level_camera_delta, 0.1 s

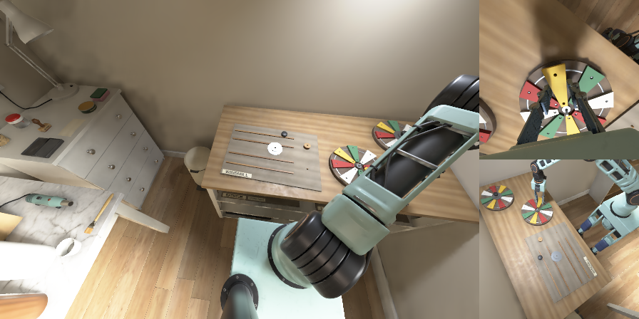R 653 669 345, -4 100 6, -78 0 -62, 38. Base. Camera 1507, 0 84 54, 100 0 0

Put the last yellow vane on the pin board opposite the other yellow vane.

R500506499501500500492 B500500500
